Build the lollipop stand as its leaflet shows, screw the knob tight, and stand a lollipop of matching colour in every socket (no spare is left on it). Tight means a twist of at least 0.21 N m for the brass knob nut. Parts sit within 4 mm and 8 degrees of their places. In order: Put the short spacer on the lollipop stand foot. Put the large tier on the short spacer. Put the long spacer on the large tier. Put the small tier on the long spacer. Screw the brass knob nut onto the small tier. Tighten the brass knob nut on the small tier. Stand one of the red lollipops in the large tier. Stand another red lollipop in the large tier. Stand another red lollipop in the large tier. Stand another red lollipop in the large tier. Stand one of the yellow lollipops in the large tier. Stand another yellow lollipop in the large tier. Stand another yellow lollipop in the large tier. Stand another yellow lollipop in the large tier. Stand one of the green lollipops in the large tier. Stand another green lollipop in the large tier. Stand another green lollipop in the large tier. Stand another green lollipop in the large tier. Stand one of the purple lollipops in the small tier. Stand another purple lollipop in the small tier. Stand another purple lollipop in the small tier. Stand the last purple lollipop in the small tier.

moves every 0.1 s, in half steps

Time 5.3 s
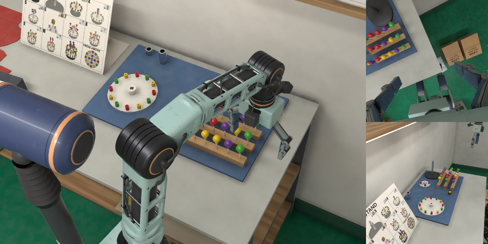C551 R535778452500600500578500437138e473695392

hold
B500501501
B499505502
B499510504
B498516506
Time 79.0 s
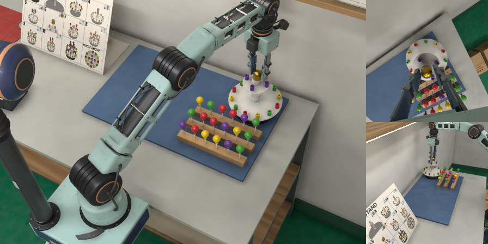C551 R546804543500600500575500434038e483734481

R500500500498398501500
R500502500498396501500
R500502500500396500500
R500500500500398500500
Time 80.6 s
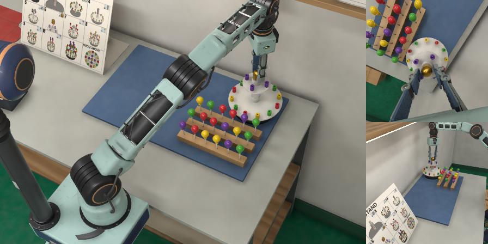C551 R546804543500600500476500597038e489737476

R500500500500500500486
hold
hold
hold
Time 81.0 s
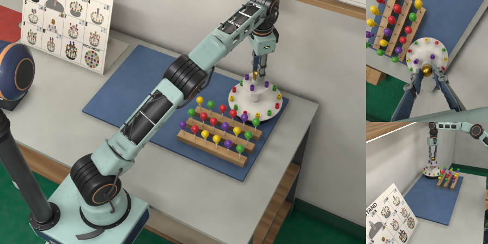C551 R546804543500600500476500597030e489737476

hold
R500500500500500500492
R500500500500524500500
R500500500500568500500
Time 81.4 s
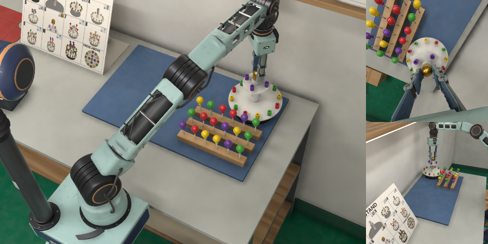C551 R546804543500600500483500598029e489737476

R500500500500596500500
R500500500500604500500
R501500502500606500500
R501500502500604500500
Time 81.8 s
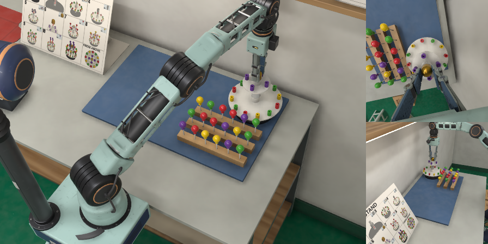C551 R546804542500600500556500583029e487736478

R501500504500606500500
R501500504499606498500
R501500504499606498500
R502500506500606500500
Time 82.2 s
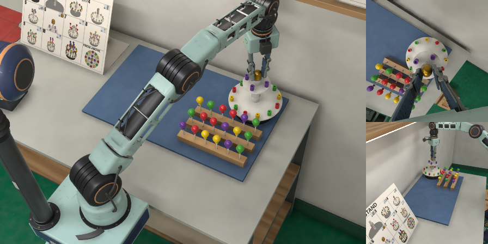C551 R545804542500600500596500527029e485735480

R504500505502606499500
R504500505501604497500
R504500505501606497500e496498508
R506500504501606497500
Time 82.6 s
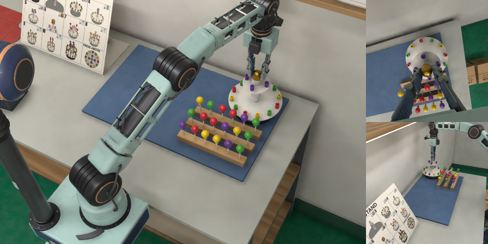C551 R545804542499600499581500441029e483735481

R506500504501608497500
R508500504501604497500
R508500504499604498500
R508500504499608498500
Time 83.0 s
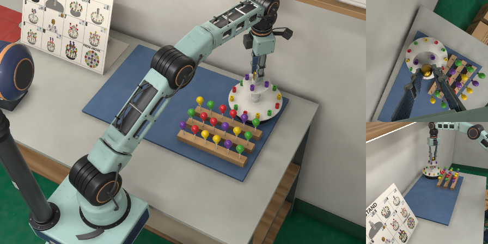C551 R545804543499600500513500401029e482735484

R507500502501606496500
R507500502499604496500
R507500502499604496500
R506500500499606498500
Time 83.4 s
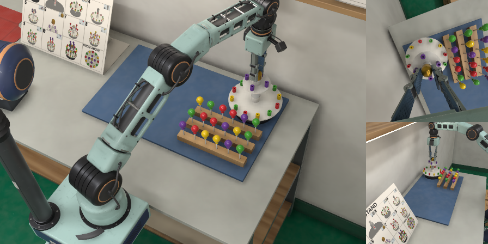C551 R545804543499600500446499416029e479735486

R506500500499606498500
R506500498499604498500
R506498498499608498500
R504498499499606498500
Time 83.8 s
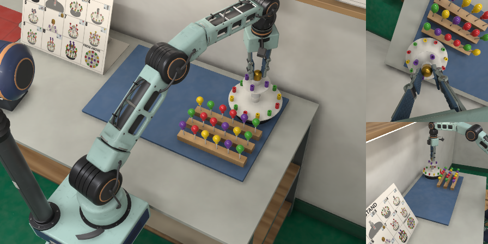C551 R545804543499600501402499481029e478735488

R504498499499580498500
R504498499497540499500
hold
R501498497499500498500
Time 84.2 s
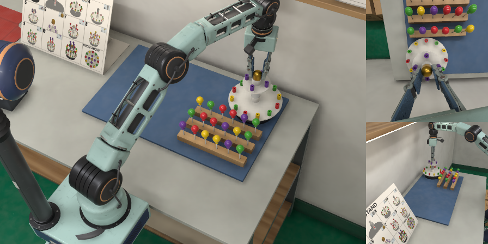C551 R546804543499600500404499528029e477736489

hold
hold
hold
R502498499499500498514
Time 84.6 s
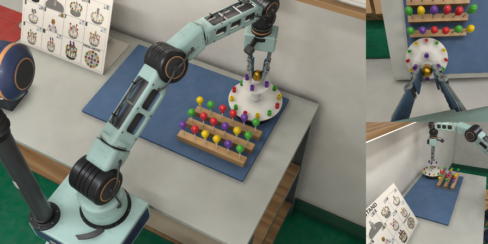C551 R546804543500600500404499528029e477736489

R502498499499500498509
hold
hold
R500502500500476500500
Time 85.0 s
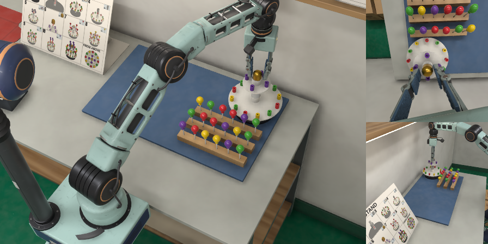C551 R546804543500600500403500526039e477736489

R500500500500434500500
R500500500500406500500
R500500500498398501500
R499502498498396501500
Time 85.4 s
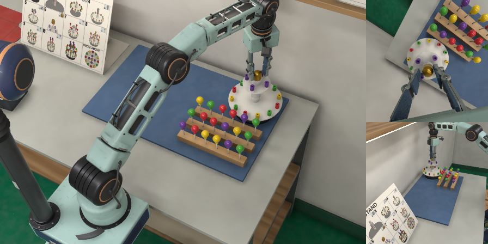C551 R546804543500600500406500467039e478735487

R500502500501396502500
R500498500501396502500
R500500500500398500500
R500500500500396500500
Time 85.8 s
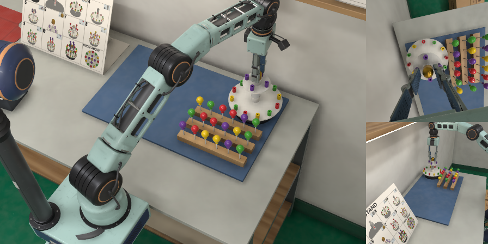C551 R546804543500600500467500406039e480735485

R499500498500394500500
R500502500500396500500
R498500501500396500500
R500500500500398500500
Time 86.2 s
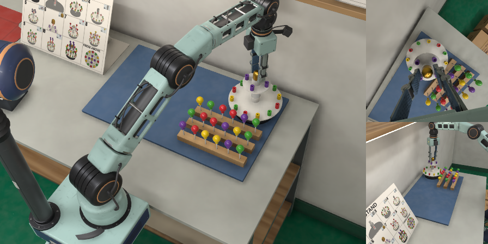C551 R546804543500600500535500406039e481734483

R502500499500398500500
R500500500498398501500
R500500500498396501500
R500500500500396500500
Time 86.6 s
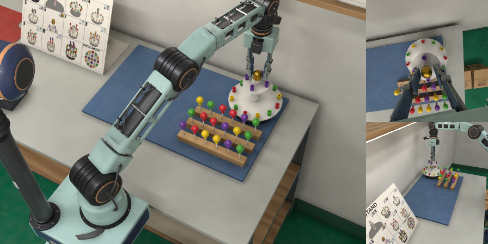C551 R546804543500600500595500469039e484735481

R500500500501396502500
R498500501501398502500
R500502500500398500500
R500500500500398500500
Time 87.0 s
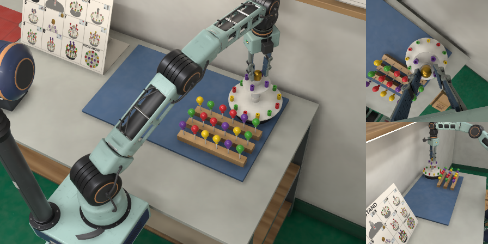C551 R546804543500600500593500536039e486735479

R500500500500396500500
R502500499500398500500
R500500500500398500500
R500500500500398500500e514504485
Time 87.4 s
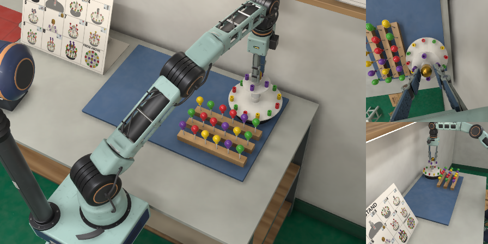C551 R546804543500600500531500595039e488736478

R500500500500396500500
R500500500500416500500
R498502501501446502500
R500500500501474502500
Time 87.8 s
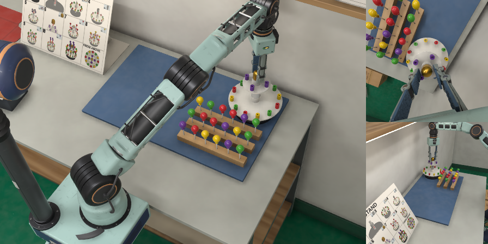C551 R546804543500600500478500598039e490737476

hold
hold
hold
R500500500500500500478
hold
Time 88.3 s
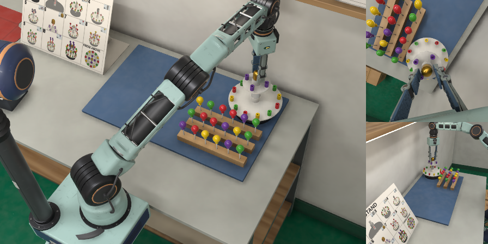C551 R546804543500600500476500597039e490737476

hold
hold
hold
hold
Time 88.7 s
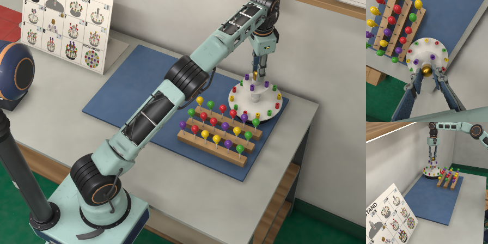C551 R546804543500600500476500597028e490737476

R500500500500524500500
R500500500499566498500
R500500500499596498500
R500500500500604500500
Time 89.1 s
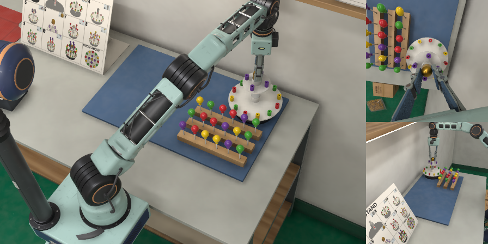C551 R546804543500600500519500598028e489736476

R501500502500602500500
R501500502499604498500
R501500504499606498500
R501500504500604500500
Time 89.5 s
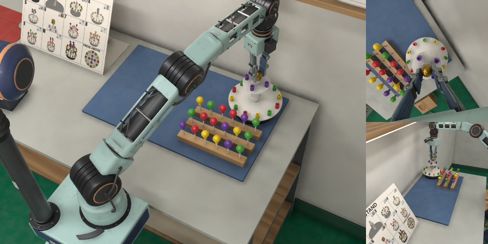C551 R546804542500600500583500555028e487735478

R501500504500604500500
R502500506500604500500
R504500505500604500500
R504500505499604498500
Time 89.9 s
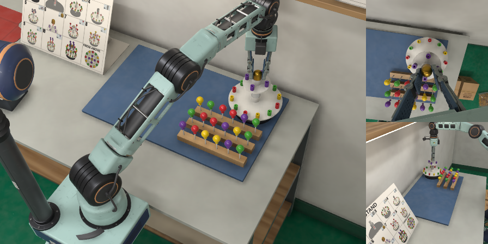C551 R545804542499600500598501479028e485735480

R503500503499606498500
R504500505501606497500
R506500504501604497500
R506500504501604497500
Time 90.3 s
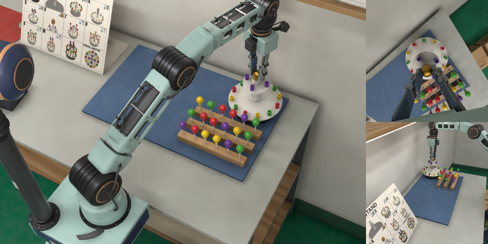C551 R545804542499600500553500415028e482734482

R505500503501606497500
R507500502499604498500
R507500502499606498500
R507500502499604498500
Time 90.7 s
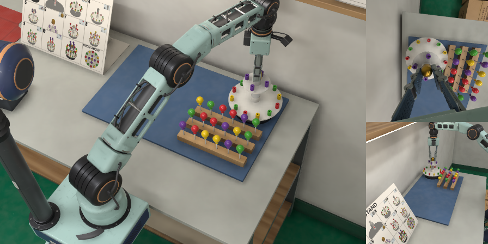C551 R545805543499600500476500403028e480735485

R506500500499580496500
R506500500499540498500
R506500500499510498500
hold
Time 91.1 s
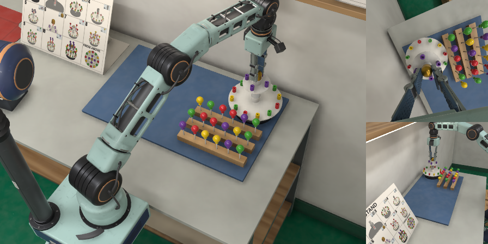C551 R545805543499600500442500418028e479735486

hold
R506498500499510498500
R506498500499522498500
R506498500499526498500
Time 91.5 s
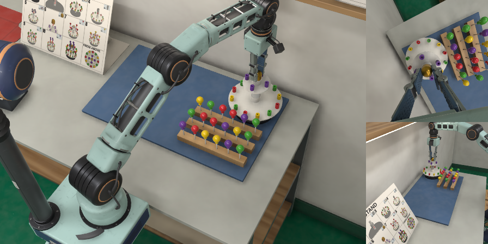C551 R545805543499600500438500422028e479735486

R506498500499526498500
R506498498499528498500
R506500498499528498500
R506498498499528498500
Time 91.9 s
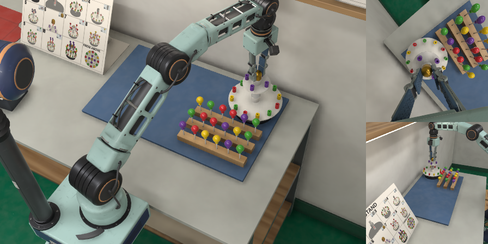C551 R545805543500600500421500439028e478735486

R506498498499526498500
R506498498499528498500
R506498498499528498500
R504498499499528498500
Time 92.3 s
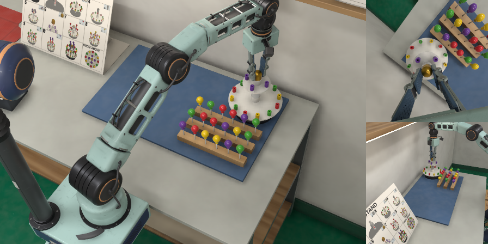C551 R545805543500600500410500456028e478735487

R504498499499526498500
R504498499500520500500
R504498499500514500500
R504498499500512500500
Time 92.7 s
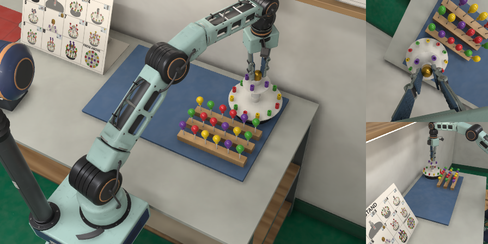C551 R545805543500600500405500470028e478735487

R500500500500496500500
hold
hold
hold
hold
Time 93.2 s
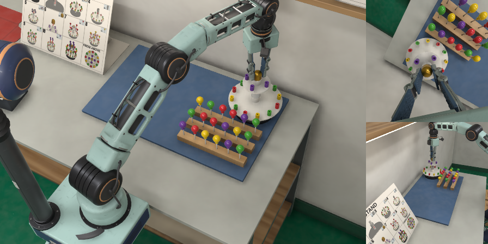C551 R545805543500600500405500469028e478735487

R500500500500516500500
R500500500500530500500
R500500500500524500500
hold
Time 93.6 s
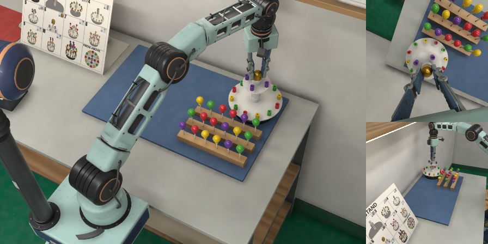C551 R545805543500600500402500482028e477735488

hold
R500500500500504500514
R500500500500502500512
R500500500500502500500
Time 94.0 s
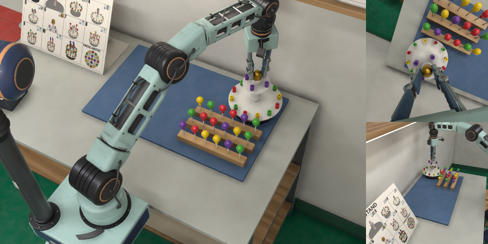C551 R545805543500600500401500483031e477735488

hold
R500496500
R500470500498498501500
R497446499497494499500
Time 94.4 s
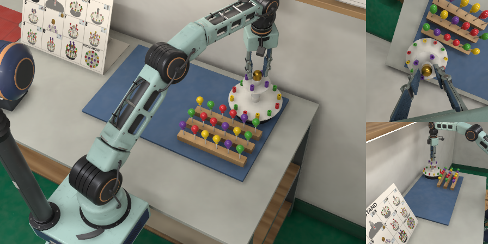C551 R545802543500600500402499483040e478735488

R487446494494484496500
R473462488490474495503
R455492483487468494500
R440520475487466494497
